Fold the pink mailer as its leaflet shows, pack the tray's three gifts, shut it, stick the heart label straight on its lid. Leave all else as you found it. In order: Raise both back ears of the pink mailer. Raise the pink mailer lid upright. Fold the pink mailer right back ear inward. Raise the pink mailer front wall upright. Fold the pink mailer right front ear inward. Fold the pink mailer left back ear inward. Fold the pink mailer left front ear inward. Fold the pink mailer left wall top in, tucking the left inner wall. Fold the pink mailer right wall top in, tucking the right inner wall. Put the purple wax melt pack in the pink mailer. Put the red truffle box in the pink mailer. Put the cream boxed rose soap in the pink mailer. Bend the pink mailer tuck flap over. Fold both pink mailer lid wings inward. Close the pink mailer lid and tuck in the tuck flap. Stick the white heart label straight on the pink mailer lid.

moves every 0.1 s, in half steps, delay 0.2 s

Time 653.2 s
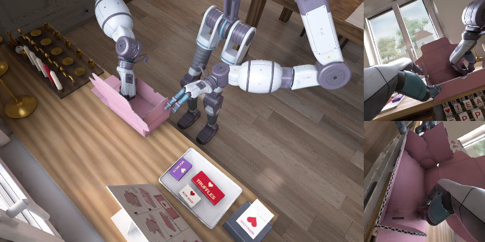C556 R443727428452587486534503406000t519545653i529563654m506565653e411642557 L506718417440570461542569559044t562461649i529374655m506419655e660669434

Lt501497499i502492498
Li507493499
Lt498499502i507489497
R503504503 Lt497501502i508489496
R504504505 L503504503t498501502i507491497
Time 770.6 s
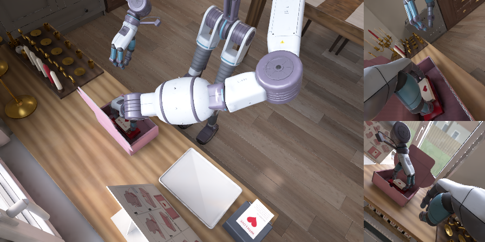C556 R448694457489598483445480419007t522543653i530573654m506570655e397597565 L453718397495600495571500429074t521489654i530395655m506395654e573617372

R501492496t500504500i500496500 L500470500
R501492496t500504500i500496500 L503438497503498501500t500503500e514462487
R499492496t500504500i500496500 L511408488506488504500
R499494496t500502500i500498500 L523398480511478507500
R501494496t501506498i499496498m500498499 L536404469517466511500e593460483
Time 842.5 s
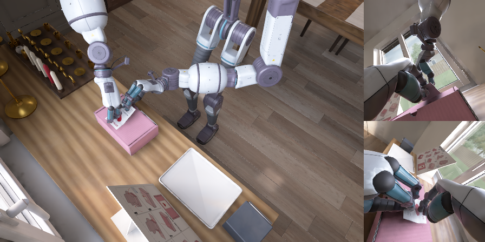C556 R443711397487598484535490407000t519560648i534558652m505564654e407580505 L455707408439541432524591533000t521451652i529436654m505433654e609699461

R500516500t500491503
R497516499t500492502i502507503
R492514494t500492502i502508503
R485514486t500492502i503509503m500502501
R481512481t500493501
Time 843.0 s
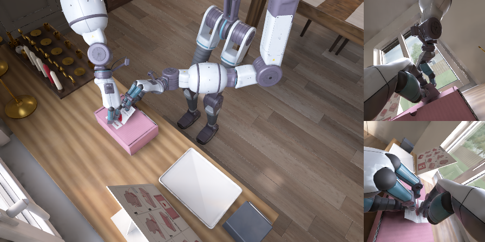C556 R443712397488598484536489407000t517556648i532556653m505564655e407582505 L455708408439541432524591533000t521451653i529436654m505433654e609699461

R479512482
R485512486t500494501i503510503
Rm500499499
Rt501498501
Rt502509498i502503501m501496498
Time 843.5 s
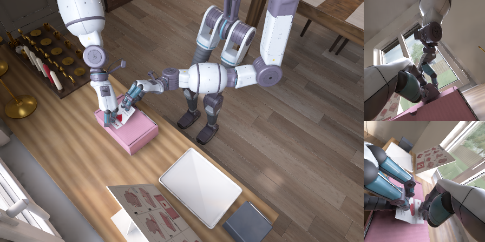C556 R440712394489598484536489407000t515549649i532556653m505566656e408581503 L455708408440541432524591533000t521451653i529436654m505433654e609699461

Rt503519493i502496498m501493496
Rt504524490i501493496m501491495
Rt502515494i500497498m501494497 Lt501491497i500507497m500502499
Rt502505498i500505502m501496498 L500500500t500497499i500502499m500501500
Rt501497501i501510504m501498500 Lt500501500i500499500m500499500
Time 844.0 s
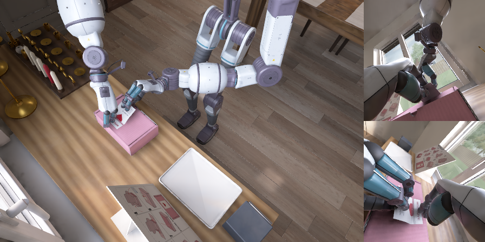C556 R440712393488598484535489407000t517556647i534553651m504564654e408582503 L455707408439541432524591533000t521451653i529436654m505433654e609699461

Rt501492502i502513505m500500501
Lt500501500i500499500m500499500
Rt501494501m500500499 Li500499500m500498500
Lt500503500i500497500m500496500
Rm500500499 Lt501507500i500491500m500493500
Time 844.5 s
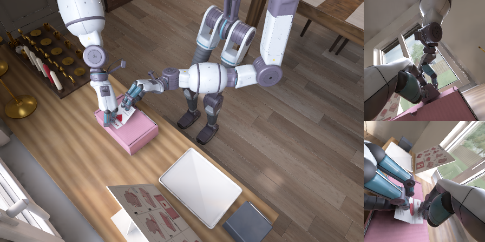C556 R440711394488598484535489407000t516550649i533556653m505565656e408582503 L455707408439541432524591533000t521453653i529435654m505432654e609699461

Rt501499501m500499500 Lt501512500i500487501m500490501
Rt502509497i502503501m501496498 Lt501516500i500486501m500488501
Rt503519493i501496498m501492497 Lt501515499i500490500m500492500
Rt503521492i501495497m501492496 Lt502511499
R498512501t502512496i501500500m501495498 Lt502508500
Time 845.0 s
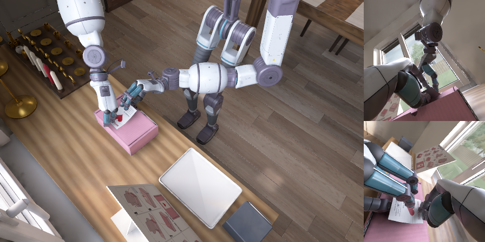C556 R440711394488598484536489407000t516549649i533556653m505564654e408581503 L455707408439541432524591533023t520465653i529422655m505421654e609699461

Rt502502499i501507503m500497499
Rt501495501i502512504m500499500
Rt501493502i502512504m499500500 L498508501
Lt501506501
Rt501495501m500500499
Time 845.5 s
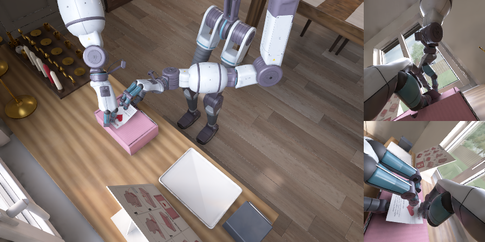C556 R440712394488598484535489407000t517552648i533555652m505564655e408582503 L455707408439541432524591534032t521470652i529417654m505417654e609699461

Rm501500500
L497506499t501506502
Rm501500500 L497504499
Rt502504499i503507502m500498498 L497500499t501505502
Rt503514495i502500500m500494497 L497498499501498502500
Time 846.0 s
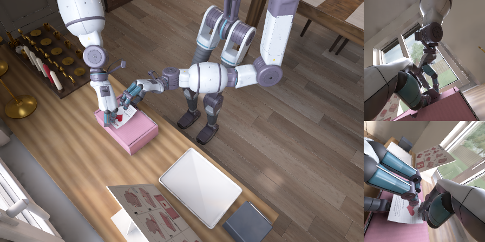C556 R440712394488598484536489407000t516548649i533556653m505564655e408582503 L455707408439541432524591534033t521470653i529417654m505417654e609699461

Rt504524490i501494496m501491495 L497496497t502502500
Rt503517494i501498499m501494498 L497496499t502500500
Rt502506498i500504502m501497499 L497496499t502499500
Rt501498501i501509504m500499500 Lt501498500
Rt501493502i502512504m500501500 Lt501497500
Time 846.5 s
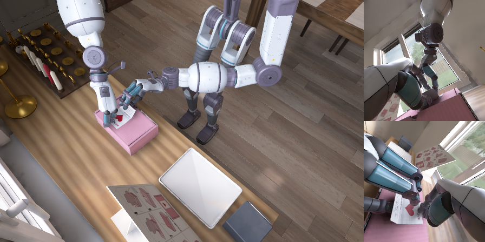C556 R440712393488598484535489407000t517554647i534553651m506563654e408582503 L455706408440541432523591534036t521473654i529417654m505417654e609699462

Lt501497499
Ri503510503 Lt502497499
Lt502497499
Rm500499500
Rt501500500i502507503 Lt501498500
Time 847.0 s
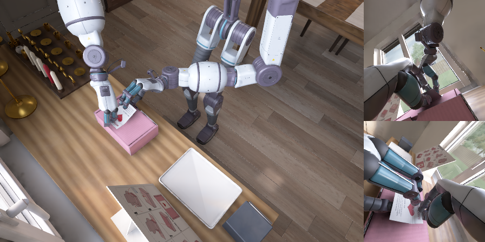C556 R440711394488598484536489407000t517549649i533557653m506564654e408581503 L455705408440541432523591534032t521469653i529417654m505417654e609699462

Rt502512497i500499500m500495498
Rt504522492i499491496m501492496
Rt504524491i499489495m501492496
Rt503514495i498494497m501494497
Rt501504499i498501501m500497498
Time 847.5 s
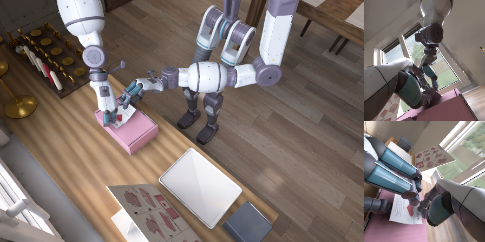C556 R440711393488598484535489407000t519556647i535557653m506563654e408581503 L455705408440541432523591534030t522467653i529417654m505417654e609699462

R506514498t501497501i498505502m499499499 Lt499500500
R515514488t500492502i499509503m499501500 Lt499501500
R523514480i501509503 L499502498
R526514478
R530514496t501495501
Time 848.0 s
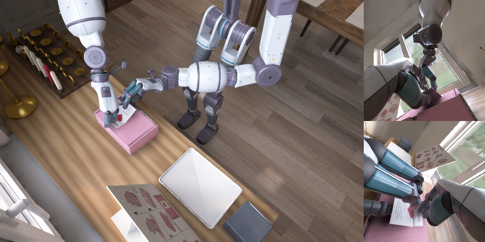C556 R441711392488598484535489407000t517553648i532556652m505564654e409582502 L455705408440541432523591534030t521468653i529417654m505417654e609699462

R531514517i503510504 Lt501500501
R515514533t501495501i503510504
R491516537m500499500
R476518536t502501501i501503501m501498500 Lt501500500
R470518536t502508499i498494498m501497499e486504528
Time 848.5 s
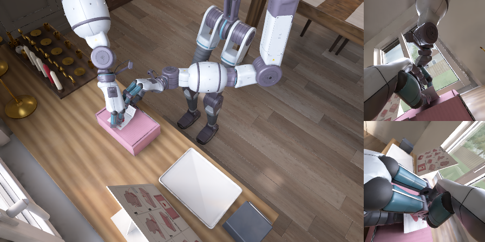C556 R446711393487598483535489407000t518548649i534563655m505564654e409582501 L455706408440541432523591534031t521468654i529417654m505417654e609699462

R466518535t503510499i497489496
R462518532t502509499i496489496m500497499
R462514513t501506499i498495498
R463512490t501499501i499502501m500500499
R480512473t501498501i500504501
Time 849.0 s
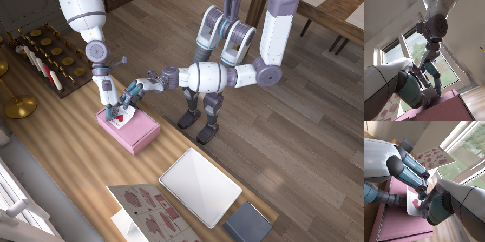C556 R440712401489598483535488407000t519552650i533560654m506563655e405583510 L455705408440541432523591534031t522468654i529417654m505417654e609699462

R505512471t502500500i500501500m500499499 Lt500500499
R525514481t502503500i499501500
R531514491t503505499 Lt499500499
R530516500t504507499i499502500
R524516509t505508499i500501500m501498499
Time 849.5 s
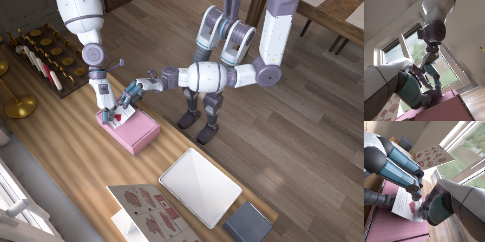C556 R439712396488598484535489407000t517550651i531557653m505563654e407581506 L455706408440541432523591534031t522469653i529417654m505417654e609699462

R518516509t505509499i500500499
Rt505504500i500501500
Rt505504500m500498499
Rt506505499i499501499 Lt500500501
Rt506506499i499500499 Lt500502501
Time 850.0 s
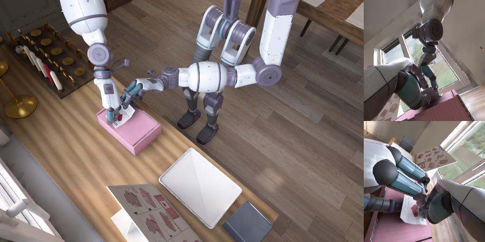C556 R443712396487598484535489407000t516551651i530558653m506564655e407582505 L455705408440541432523591534031t521468653i529417654m505417654e609699462

Rt506507499i499499499 Li500504500m501503500
Rt506508498i500499498m500496498 L499502498m501504500
Rt507509498i500498498 Li500504500
Rt506508498 Li501504500m500504501
R501518504t506510498i500495498m501495498 Li501504501m500504501
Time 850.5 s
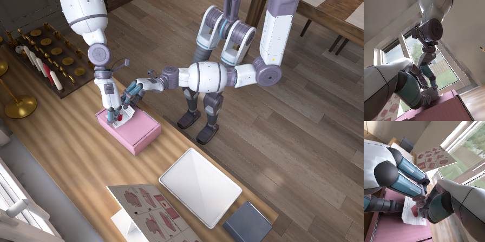C556 R443711396487598483536489407000t516552652i530560654m505564655e407582505 L455706408440541432523591534029t521470653i529420654m506420654e609699462

Rt506510497 Li500504500m500504500
Rt506511496i499494497m501495497 Li500505500m500506500
Ri499494497 Li500507500m500506500
Rt506510497
Rt506509498i500495498m500495498 Li500506500m500506500
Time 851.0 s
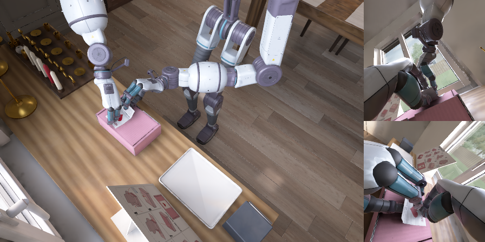C556 R443711396488598483535489407000t517554651i530561653m506565655e407582505 L455706408440541432523591534023t521470654i530426655m506427655e609699462

Rt505500500i501500500m500498499 L497502499i500506500m500506500
Rt504497500i501502501m500499499 Lt501496499i500502499m500501499
Ri501503501m500499499 Lt501492499i500503498m500500499
Ri501503501 Lt501491499i500502498
Rm500499500 Lt501493499i500503499m500501499
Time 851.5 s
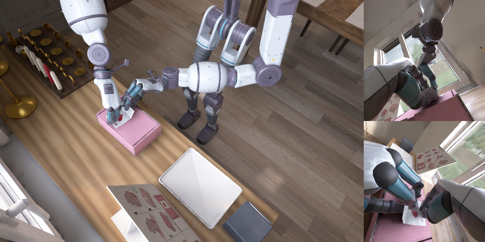C556 R443711396488598483535489407000t517552651i530561653m506565654e407582505 L455706408440541432523591534014t521468653i530435655m506433654e609699462

Rt503499501 Lt500495500
Lt500497500i500502500m500502500
Lt500498500i500502500
Rt503499500m500498499 Lt500497499i500503500m500503500
Ri501504501 Lt500496499i499504499m500503499
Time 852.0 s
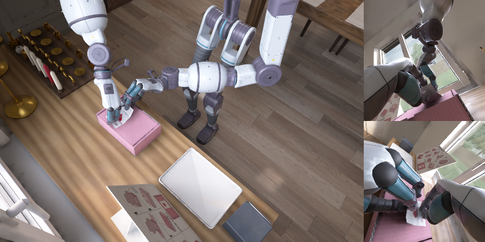C556 R443711396488598483535489407000t517551651i530561653m505565655e407582505 L455706408440541432523591534003t522459652i530438653m506434654e609699462

Rt503503499i501501501m501497499 L499504498t500495499i499504499m500504499
Rt504509498i500497499m501496498 L499506498t500495499i500504499
Rt504511497i499495498m501496498 L499508498t500494499i500504499
Rm500496498 L500508500t501493498i500505498m500503499
Rt504510497 L500508500t501491498i499506498m500504499
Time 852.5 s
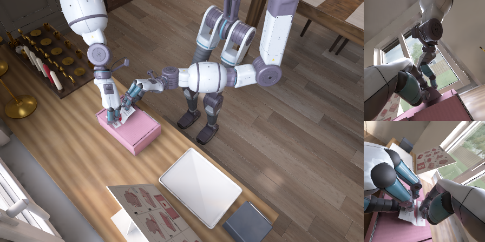C556 R443711396488598483535488407000t518551651i531561653m506564654e407582505 L455706408440541432523591534000t522457652i530440653m506437654e609699462

L499508498i499507498
Rt504508498i500496499m500497498 L499508496t501489497i499508497
Rt503501500i500501501m500499500 Li500508497
Rt503498501i501503501m501500500 Lm500504498
Rm500499500 Lt501487496
